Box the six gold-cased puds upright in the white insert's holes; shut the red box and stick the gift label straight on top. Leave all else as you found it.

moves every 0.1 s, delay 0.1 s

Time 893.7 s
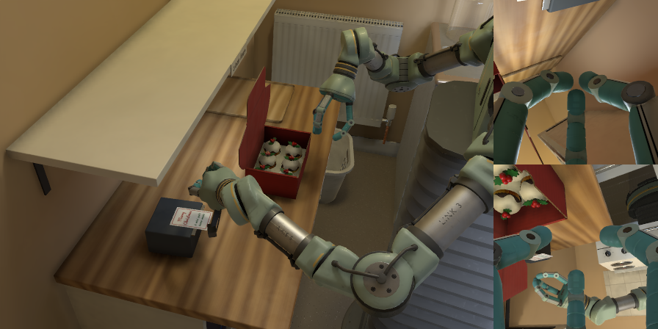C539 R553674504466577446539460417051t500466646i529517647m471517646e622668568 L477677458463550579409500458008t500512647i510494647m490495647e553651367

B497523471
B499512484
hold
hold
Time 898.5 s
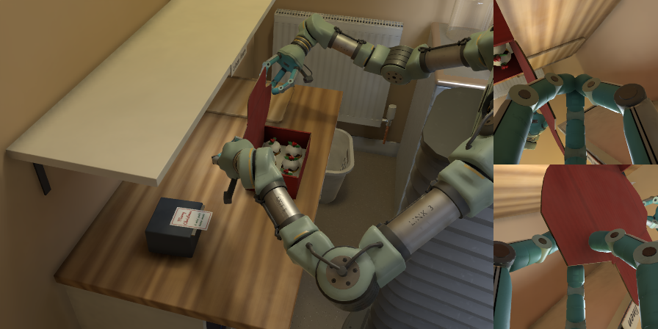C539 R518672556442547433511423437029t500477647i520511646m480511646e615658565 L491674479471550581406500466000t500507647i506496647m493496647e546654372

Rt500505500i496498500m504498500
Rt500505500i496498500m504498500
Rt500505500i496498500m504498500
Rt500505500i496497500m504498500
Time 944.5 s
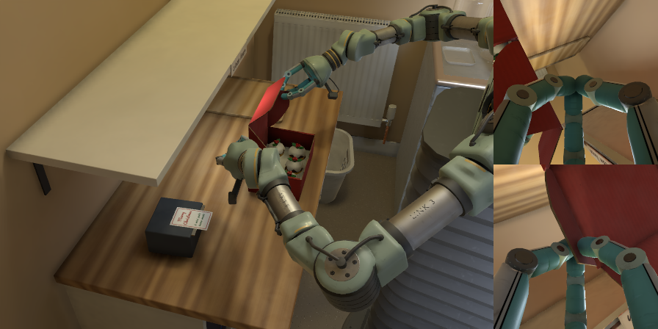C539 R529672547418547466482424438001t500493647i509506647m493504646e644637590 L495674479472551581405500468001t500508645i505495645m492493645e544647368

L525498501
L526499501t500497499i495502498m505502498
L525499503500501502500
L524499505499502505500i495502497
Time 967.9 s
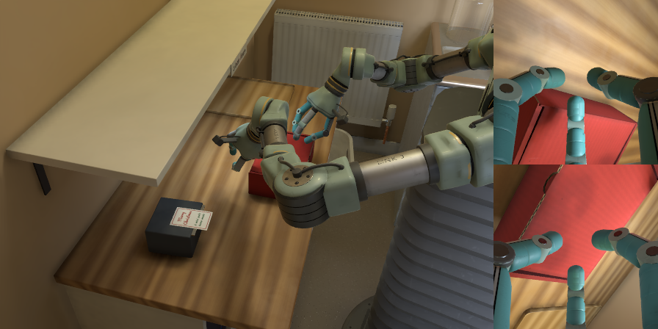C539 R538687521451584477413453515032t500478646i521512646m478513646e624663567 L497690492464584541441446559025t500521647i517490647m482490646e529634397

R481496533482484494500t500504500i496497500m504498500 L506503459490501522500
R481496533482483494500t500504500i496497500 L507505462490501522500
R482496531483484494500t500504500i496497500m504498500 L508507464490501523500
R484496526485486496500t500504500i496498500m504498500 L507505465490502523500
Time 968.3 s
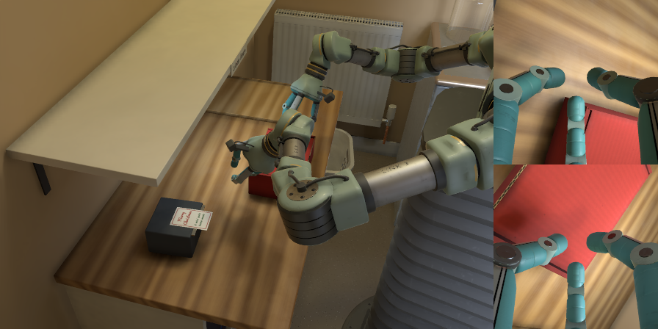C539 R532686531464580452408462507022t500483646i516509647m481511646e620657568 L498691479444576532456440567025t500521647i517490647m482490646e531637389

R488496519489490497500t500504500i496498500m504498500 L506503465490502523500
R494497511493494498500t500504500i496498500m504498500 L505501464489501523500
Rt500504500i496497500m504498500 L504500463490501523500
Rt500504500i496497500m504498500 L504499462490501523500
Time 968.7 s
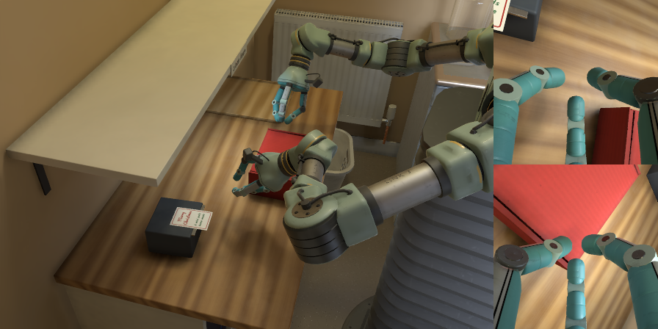C539 R528686537473574439406467500012t500488646i512507647m486509646e614653567 L499692467427563525473439575025t500521647i517490647m482490646e534641383

Rt500504500i495497500m504497500 L503499462490501523500
Rt500504500i495498500m504497500 L503499462490501523500
Rt500504500i495498500m504497500 L501500462489501523500
Ri496497499m504497500 L497501463489501523500
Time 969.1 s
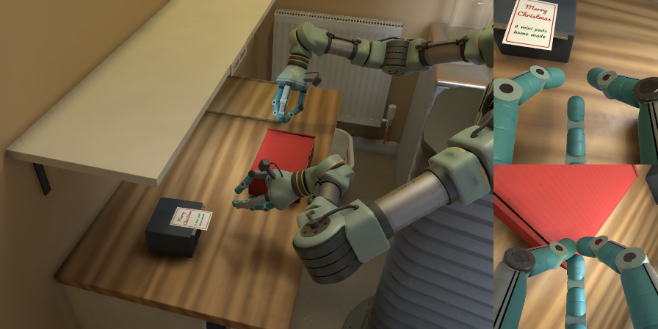C539 R528686537474574438406467500002t500493647i507505647m490506647e614652567 L499692455413545520489443582025t500521647i517490647m482490646e539645376

Rt500503500i496497499m504497500 L491503467490501521500
Rm505497500 L483506478493501515500
Rt500505497i493496496m505497497 L479508489496500509500
Rt500506497m505497497 L483505497
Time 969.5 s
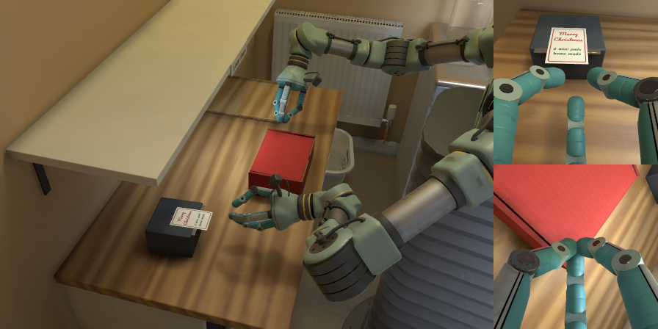C539 R528686537474574439406467500000t500493648i507504648m492504648e613652567 L496693445405527517502451587025t500521647i517490647m482490646e541646372

L491502501
Ri493495496m506497496 L498500501
hold
Rm506497497
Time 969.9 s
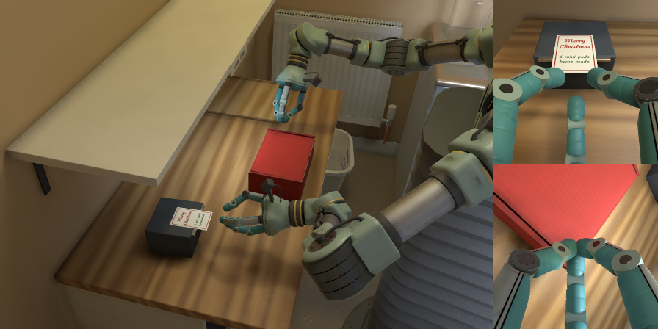C539 R528686537474574438406467500000t500494647i506504648m493504647e613652567 L492694445405525517502452588025t500521647i517490647m482490646e541646373

Ri493496496 L501499500
L493502501
Rt500505497 L481507504
L473509505e491494514
Rt500504497i494496496m505497497 L471508506
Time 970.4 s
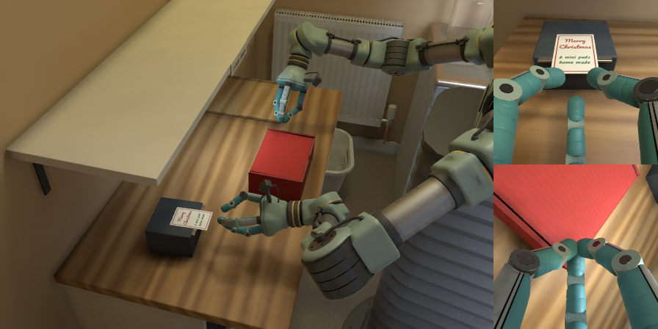C539 R528686537474574439406467500000t500494647i506505648m493505647e613652567 L489696445405525516502452588025t500521647i517490647m482490646e540646375

L476503505
L482500504
L490499502
hold
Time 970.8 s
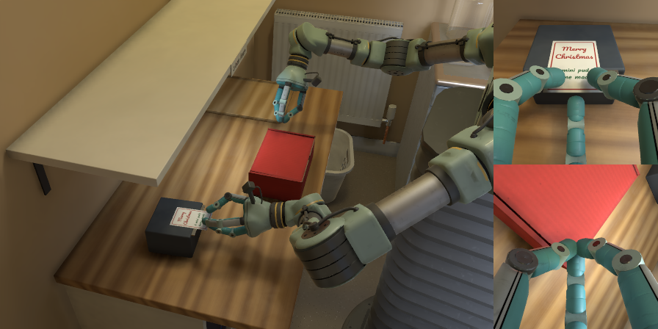C539 R528686537474574438406467500000t500494647i506504647m493504647e614652567 L480698447405525516502452588025t500521647i517490647m482490646e538644378

hold
Rt500504498i494497497
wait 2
Lt500495500i495503500m504502500
hold
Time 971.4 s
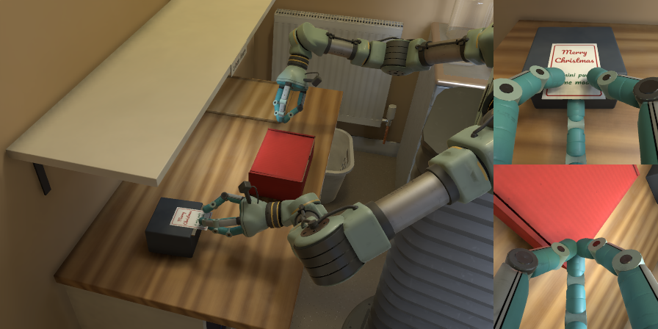C539 R528686537474574439406467500000t500493647i506504647m493504647e614652567 L480698447405526517502452588023t500520647i517490647m483490646e537644378

Lt500495500i495503500m504502500
Lt500495500i495503499m504502500
Lt500495500i495503500m504502500
Lt500495500i495503500m504502500
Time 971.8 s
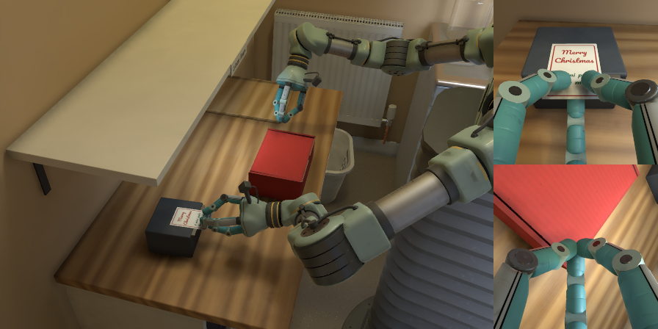C539 R528686537474574439406467500000t500493647i506504647m493504647e614652567 L480698447405526517502452588010t500513647i510494647m488493647e537644378

Lt500495500i495503500m504503500
Lt500495500i495503500m504503500
Rt500503498 Lt500495500m505503500
Ri495498497 Lt500495499i496502499m505503499
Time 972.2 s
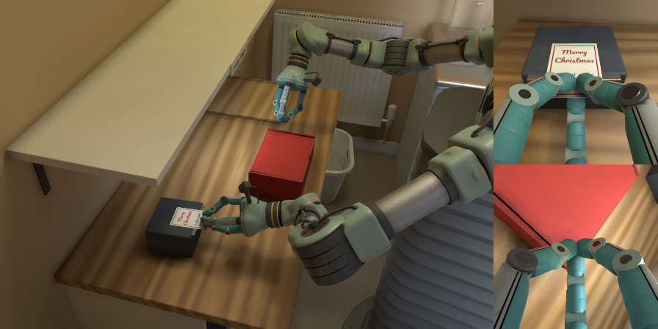C539 R528686537474574439406467500000t500493647i506504647m493504647e614652567 L480698447405526517502452588002t500508648i507496648m491495648e537644378

Lt500496498i494503497m504502498
Lt500494496i490505494m508505495
Lt500491494i487508491m512507492
Lt500493496i490506493m510505494
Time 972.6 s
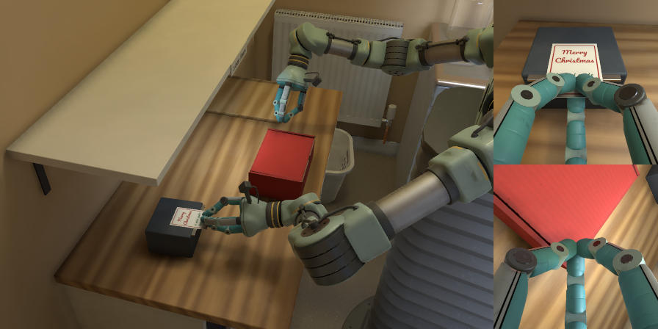C539 R528686537474574439406467500000t500493646i506505647m493504647e613652567 L480697447405525516502452588000t500507647i506497647m491496647e537644378

L502498500i490506494m509505495
L503495499
L508489499
L519477497t500492496i489506493m510505494
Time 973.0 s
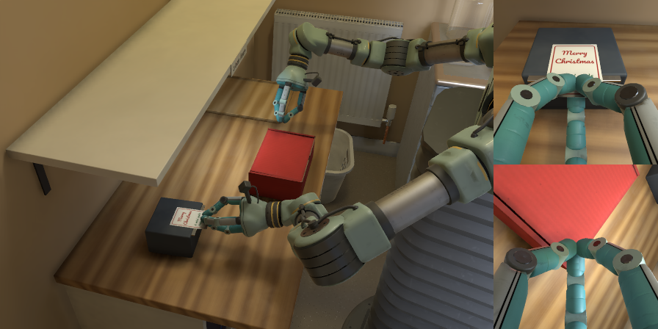C539 R528686537474574438406467500000t500493646i506505647m493504647e614652567 L480697447405525516502452588000t500507646i506497647m492496647e537644377

L533468497i488507493m511506494
L545464503500501500500t500493497i490506494m509504495
L552468514500501499500m509505495
L553477529499502498500t500492496i488507493m511506494
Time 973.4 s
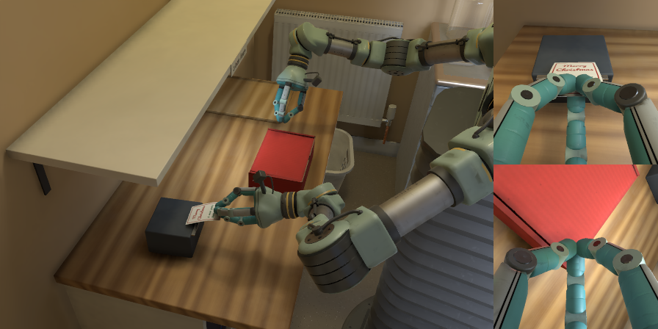C539 R528686537474574439406467500000t500493646i506505647m493504647e614652567 L492687447405526517503452588000t500507647i506497647m492496647e539643373

L552485541499502498500t500491495i487507492m512506493e500529535
L551489547499503498500e501534544
R501499500 L551491550499503497500t500493497i490506494m509505495e505538550
L551491550499503497500t500494497i491506494
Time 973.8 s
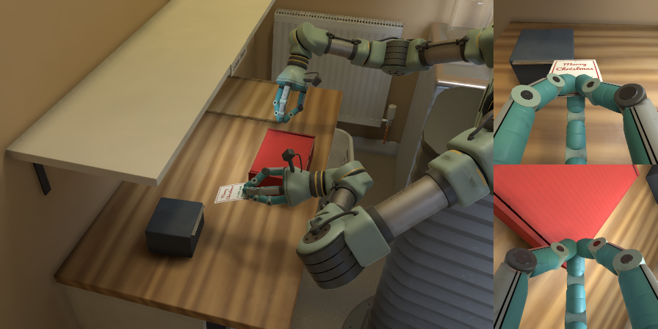C539 R528686537474574438406467500000t500493646i506505647m493504647e613652567 L508683461406529520504453588000t500506646i505497647m492496647e540654385

L551492550499502497500
L549492550500502497500
L547493552500502497500
L542494555500503498500
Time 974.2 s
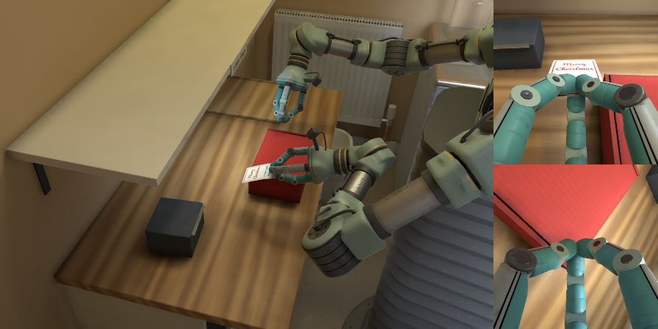C539 R528686537474574439406467500000t500493646i506505647m493504647e613653567 L524681478408533522504453588000t500507647i506497647m492496647e547669403

L537497559499503498500
L531499562
L526500561500502498500e517504564
L520500553
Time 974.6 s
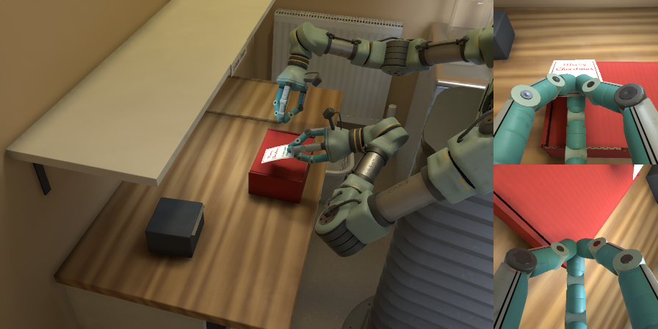C539 R528686537474574438406467500000t500493646i506505647m493504647e613653567 L534681498409535524505454589000t500507647i506497647m492496647e555676424

L514499540500501498500
L508500523500501499500
hold
hold
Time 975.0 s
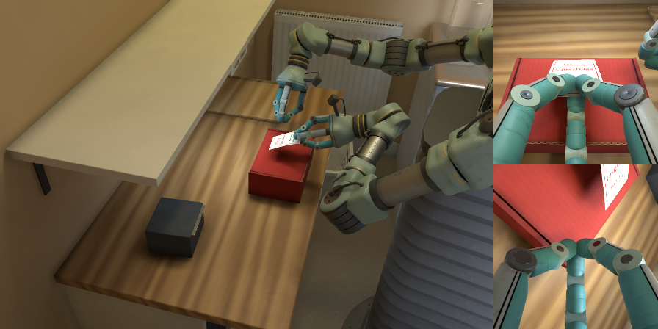C539 R528686537474574438406467500000t500493646i506505647m493504647e613653567 L538681509410536524505454589000t500507647i506497647m492496647e558676435

hold
hold
hold
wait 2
L500498498
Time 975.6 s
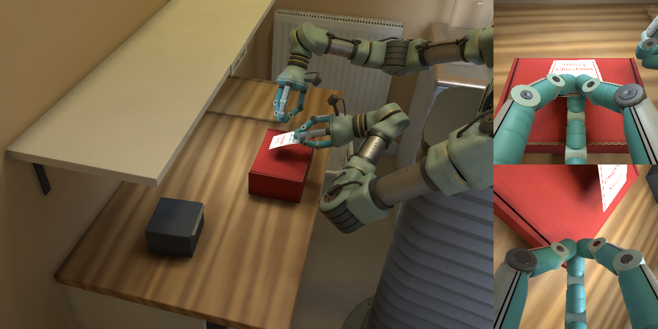C539 R528686537474574438406467500000t500493646i506505647m493504647e614653567 L538681509410536525506454588000t500507647i506497647m492496647e558675435

hold
hold
L500499498
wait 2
L499502499500500499500
R500499497 L498506499499500498500
R498500489 L496511500499500496500
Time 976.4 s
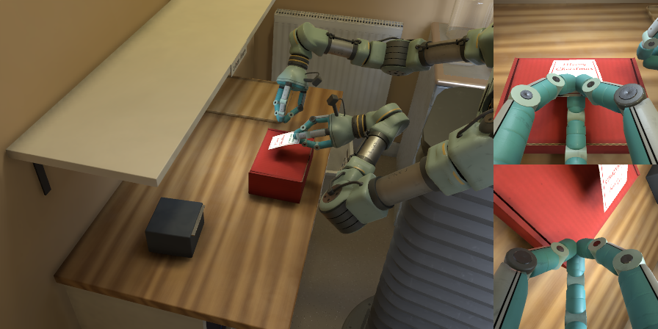C539 R528686537474574438406467500000t500493646i506505647m493504647e613653567 L537682509410537525505454589000t500507647i506497647m492496647e557675434

R495501478 L495515500499500495500
R490504463 L495516500499500495500
R486506451 L496515499499500495500
R484509446 L497511499499500496500
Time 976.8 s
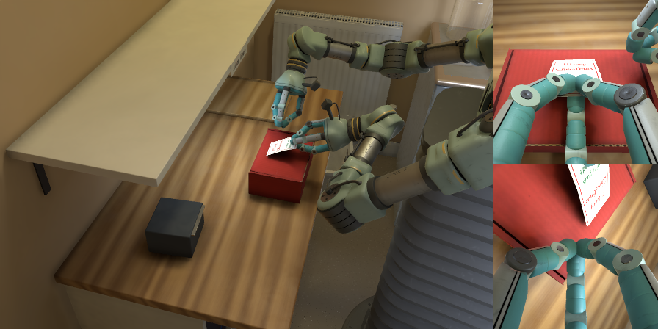C539 R526687528474574438406467500000t500493646i506505647m493504647e611654563 L536687509413542524503455589000t500507647i506497647m492496647e556674433

R485511448 L499508499499500497500
R490514461
R495517475e493513479
R500518488 L501499500
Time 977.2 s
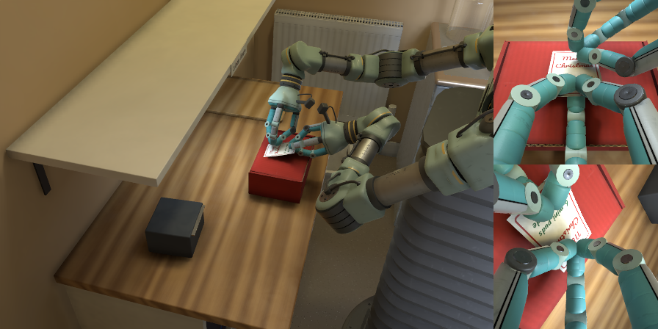C539 R521692514474574439406467500000t500493646i506505647m493504647e607658555 L535690509414545524501456590000t500507647i506497647m492496647e555674433

R501516495 L501499500
R502510499
Rt500506497i491495495m507496496
Rm507495496 Lt500493496i489506494m510505494
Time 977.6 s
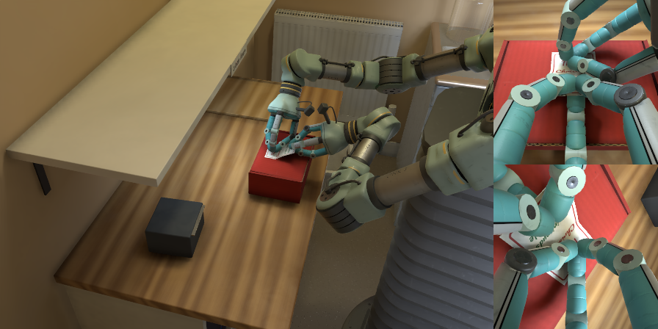C539 R522695513473574438406466501000t500495645i506505647m494505646e607660553 L535690509414545524502456590000t500507647i506497647m492496647e555673433

Ri491494495 Lt500492496i488507493m511506494
Rt500506498 Lt500491495i487508492m512507492
Ri490493495 Lt500492496i489507493m510506494
Rm507494496 Lt500494497i491506494m509505495
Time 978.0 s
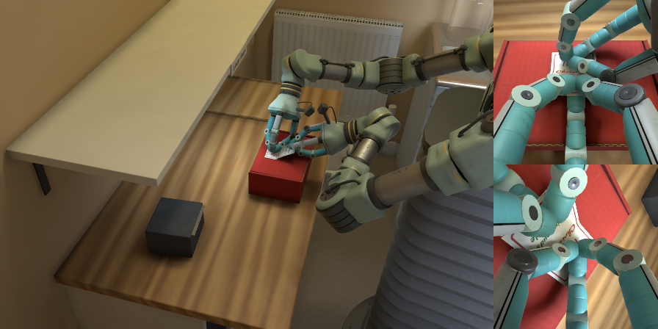C539 R522695513473574438406466501000t500496646i506505647m494506646e607660553 L535690509414545524502456590000t500507647i505497647m492496647e555673433

Lt500500498i497502496m503502497
Rt500506498 Lt500506500i505498499m497498499
Lt500508500i507496500m495497500
Ri490492494
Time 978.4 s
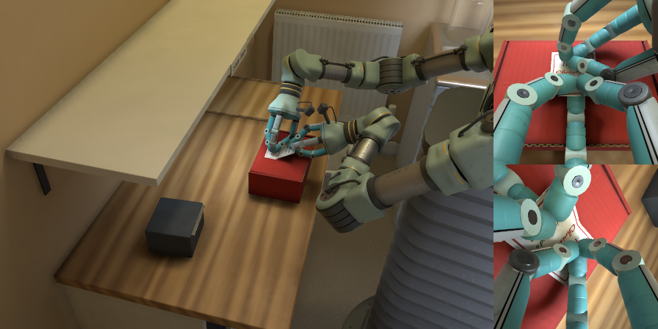C539 R522695513473574438406466501000t500496646i506506648m494506647e607660553 L535690509414545524502456590007t500512646i509495646m489494647e555673433

Lm497498499
R501506499 Li502499500
hold
hold
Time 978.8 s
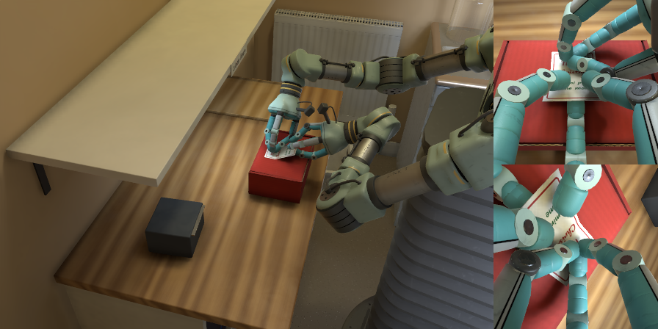C539 R522695513473574438406466501000t500496646i506506648m494506647e607660553 L535690509414545524502456590016t500515647i513493647m485491647e555673433

Lm502501499
hold
L502499498
L503499498m503501500
L504499498
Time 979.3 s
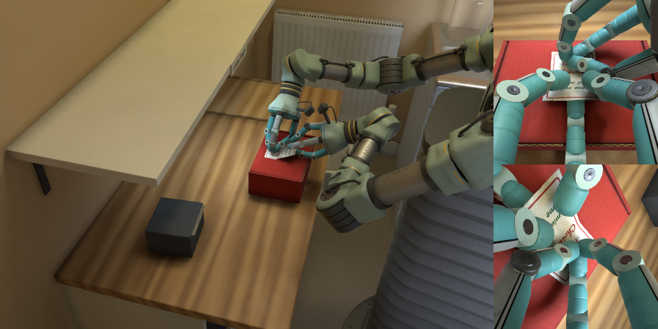C539 R522695513473574438406466501000t500496646i506506648m494506647e607660553 L535690509414545524502456590015t500515647i513493647m485492647e555674433

L505498498m503501499
L506498498m503501499
L507498497
L508499496m500501500
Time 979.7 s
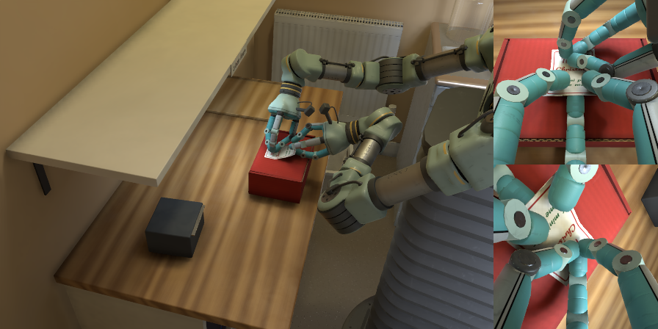C539 R522695513473574438406466501000t500496646i506506648m494506647e607660553 L537690509414545524502456590014t500515647i513493647m488492646e556675433

L510500496m499500500
L512499495
L511499496
hold
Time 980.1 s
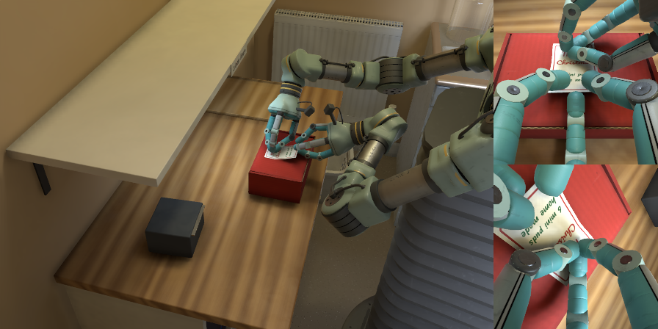C539 R522695513473574438406466501000t500496646i506506648m494506647e607660553 L540690508414545524502456590014t500515647i513493647m487493646e559678433

L503499498
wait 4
L500500499
hold
hold
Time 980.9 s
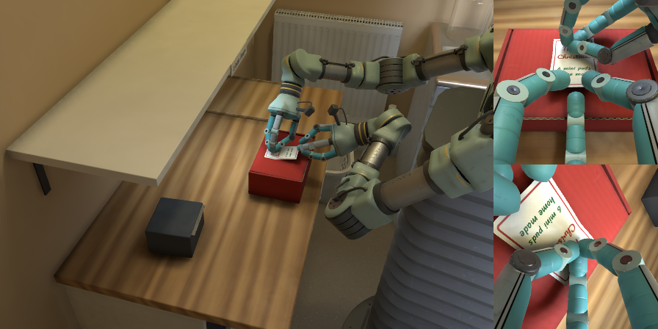C539 R522695513473574438406466501000t500496646i506506648m494506647e607660553 L541690507414545524502456590014t500515647i513493647m487493646e560678433

R502505499 L503495496
R504504498 L505492490500502500500
R510503496 L503489476500508500500
R517503494 L497489462500515500500
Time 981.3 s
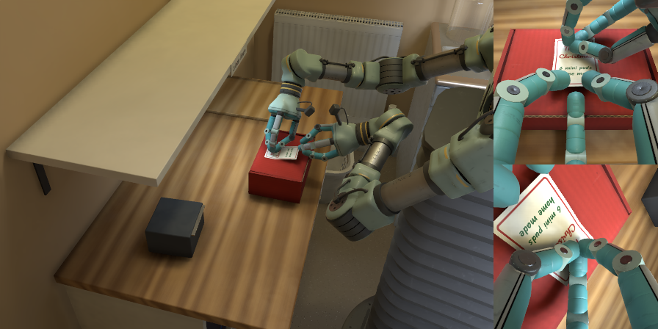C539 R522695513473574438406466501000t500497646i506506648m494507647e608661554 L542688505414545526504456590014t500515647i513493647m487493646e560679430

R523504492 L490489453500520500500e441455436
R525505492 L485491450500523500500
R522507493 L477494454500523500500
R517509496 L471497459500523500500
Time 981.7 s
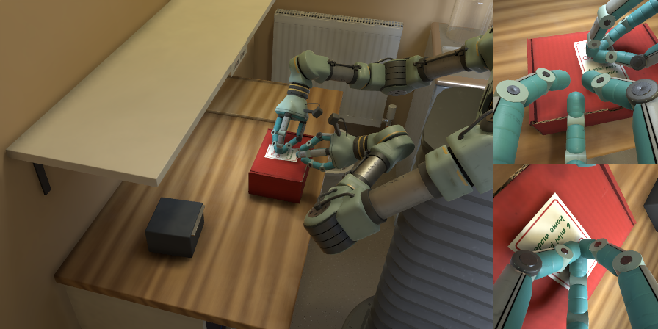C539 R528695511473574438406466501000t500497646i506507648m494507647e613664557 L538686491423544545525455586014t500515647i513493647m487493646e541662409

L466498463499523499500
R509507499 L464498466499524499500
R512504498 L464498466500524499500
R518502496 L464498467500525499500
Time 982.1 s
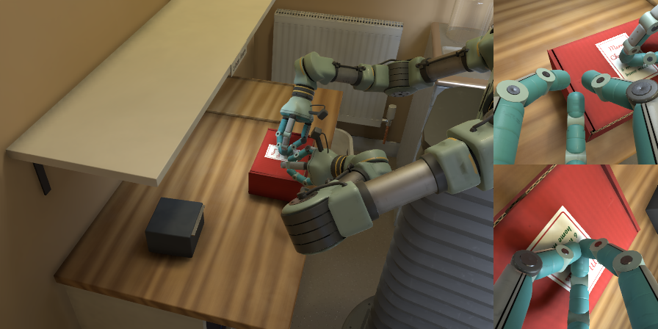C539 R530695510473574438406466501000t500498646i507507648m495508647e615665557 L527685480436544563546456577014t500515647i513493647m487493646e532636385

R522502495 L466498467500525499500
R523504494 L467498468500524499500
R519506496 L472498472500521499500
R514508498 L478499477499517499500
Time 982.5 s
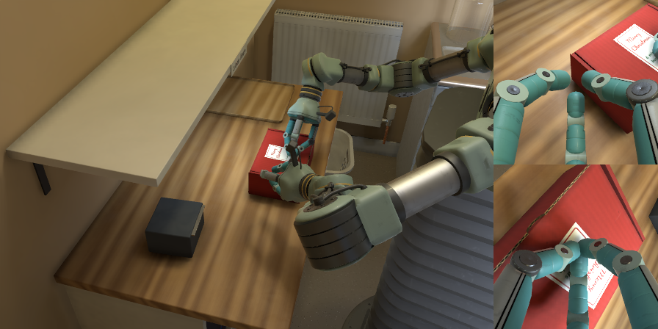C539 R536695508473574438406466501000t500497646i507506648m494507647e620667560 L516685469455544578564455562014t500515647i513493647m487493646e537621365

L487499486
hold
L499499499500502500500
hold
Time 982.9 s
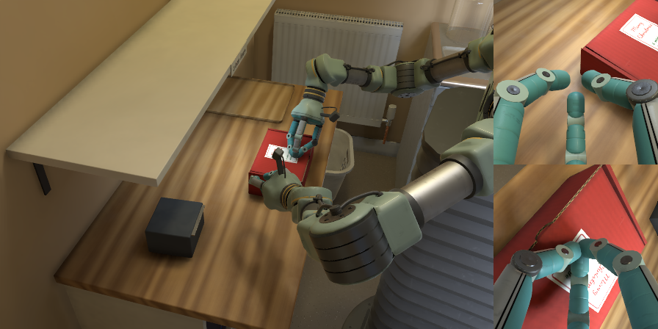C539 R537695508472574438406466501000t500498646i507507648m495508647e621667560 L512685466463545581569456557014t500515647i513493647m487493646e539619360

L502499501
hold
R504502500t500501499i492492494m505493496
R504493500t500490501i502498497m496499499
R506479504t500479501i513505498m485505499
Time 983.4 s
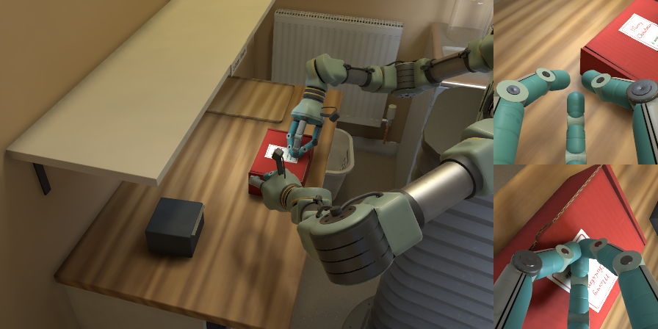C539 R537695508473574438406466501000t500497646i507507648m494508647e621667560 L512685466463545581570456556014t500515647i513493647m487493646e540619360

R508463512t500476501i517508499m482507500
R511454524e501476524
R515457537
R518464547t500498500
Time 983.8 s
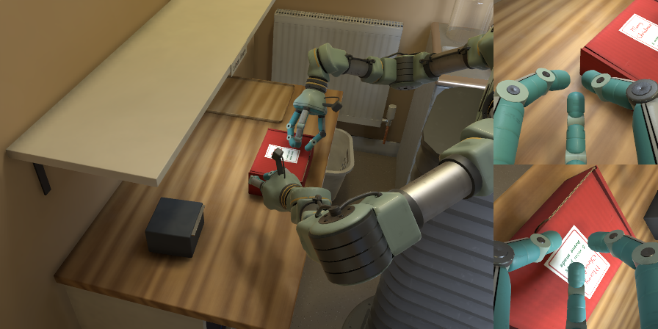C539 R540685512473574439406467500036t500473647i522513647m478513646e621660567 L512685466463545581570456556014t500515647i513493647m487493646e540619360

R520468553
R519472551
R516476542
R512483529
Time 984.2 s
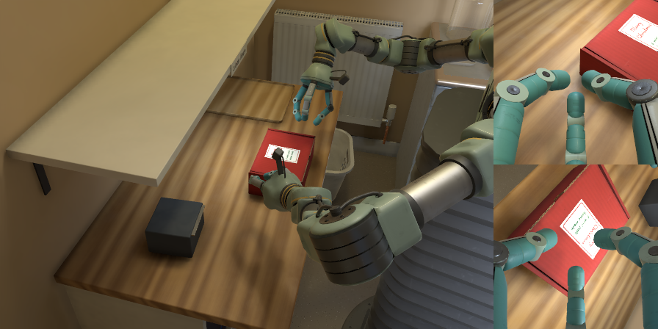C539 R545675529473574439406467500040t500472647i524514647m476514647e628652577 L512685466463545581570456556014t500515647i513493647m487493646e540619360

R507490516
hold
hold
hold
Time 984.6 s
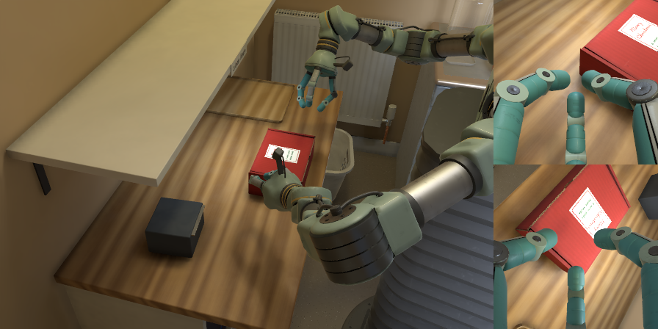C539 R547672534474574438406467500040t500472647i524514647m476514647e629650579 L512685466463545581570456556014t500515647i513493647m487493646e540619360

hold
hold
hold
hold
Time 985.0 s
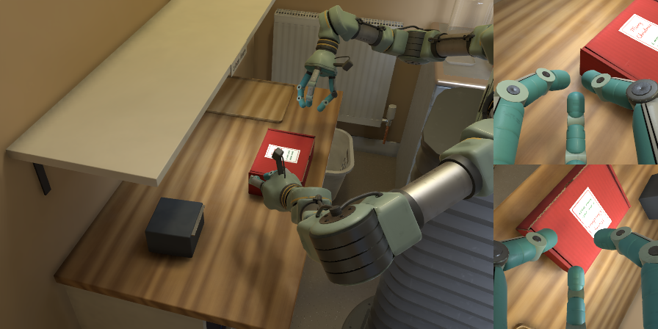C539 R547672534474574438406467500040t500472647i524514647m476514647e629650579 L512685466463545581570456556014t500515647i513493647m487493646e540619360

hold
hold
hold
hold
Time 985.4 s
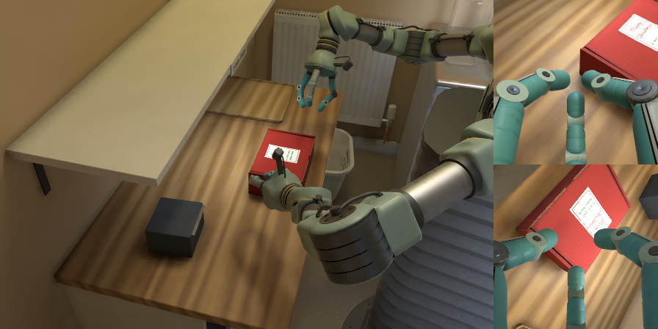C539 R547672534474574439406467500040t500472647i524514647m476514647e629650579 L512685466463545581570456556014t500515647i513493647m487493646e540619360

done
